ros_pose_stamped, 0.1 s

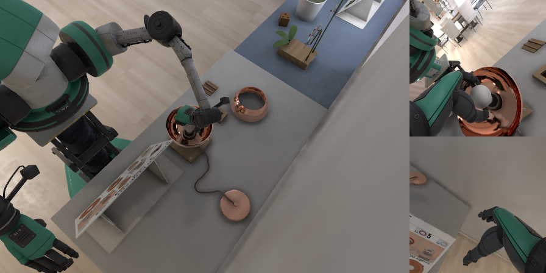R 500 -264 375, 1 1 -100, 100 0 1, 96, tips 15 -12 123, 21 106 124, 4 106 125, -13 107 122, -28 104 102. L 458 290 178, 0 -1 -100, 99 -11 0, 65, tips 15 -6 124, 24 -86 125, 6 -87 125, -10 -40 66, -21 -39 60. Base. Camera 790 -115 1100, -24 39 -89, 78 63 6
right_pose: {position: {x: 0.5005, y: -0.2637, z: 0.3752}, orientation: {x: 0.707, y: 0.707, z: 0.004, w: 0.000}}
right_gripper: {position: 0.0960}
right_thumb: {thumb_x: 0.0150, thumb_y: -0.0120, thumb_z: 0.1231}
right_index: {index_x: 0.0211, index_y: 0.1056, index_z: 0.1242}
right_middle: {middle_x: 0.0040, middle_y: 0.1063, middle_z: 0.1253}
right_ring: {ring_x: -0.0125, ring_y: 0.1067, ring_z: 0.1216}
right_little: {little_x: -0.0281, little_y: 0.1044, little_z: 0.1022}
left_pose: {position: {x: 0.4582, y: 0.2901, z: 0.1780}, orientation: {x: 0.746, y: 0.666, z: -0.002, w: 0.004}}
left_gripper: {position: 0.0651}
left_thumb: {thumb_x: 0.0148, thumb_y: -0.0062, thumb_z: 0.1242}
left_index: {index_x: 0.0240, index_y: -0.0862, index_z: 0.1253}
left_middle: {middle_x: 0.0063, middle_y: -0.0866, middle_z: 0.1252}
left_ring: {ring_x: -0.0097, ring_y: -0.0402, ring_z: 0.0662}
left_little: {little_x: -0.0212, little_y: -0.0392, little_z: 0.0596}
base: {forward: 0.0000, left: 0.0000, turn_left: 0.000}

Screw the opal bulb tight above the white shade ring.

right_pose: {position: {x: 0.5002, y: -0.2636, z: 0.3753}, orientation: {x: 0.707, y: 0.707, z: 0.004, w: 0.000}}
right_thumb: {thumb_x: 0.0149, thumb_y: -0.0120, thumb_z: 0.1231}
left_pose: {position: {x: 0.4580, y: 0.2913, z: 0.1785}, orientation: {x: 0.552, y: 0.834, z: -0.001, w: 0.004}}
left_gripper: {position: 0.0653}
left_thumb: {thumb_x: 0.0149, thumb_y: -0.0060, thumb_z: 0.1242}
left_index: {index_x: 0.0240, index_y: -0.0864, index_z: 0.1253}
left_middle: {middle_x: 0.0063, middle_y: -0.0872, middle_z: 0.1252}
left_ring: {ring_x: -0.0098, ring_y: -0.0400, ring_z: 0.0653}
left_little: {little_x: -0.0210, little_y: -0.0395, little_z: 0.0594}
base: {forward: 0.0000, left: 0.0001, turn_left: 0.000}
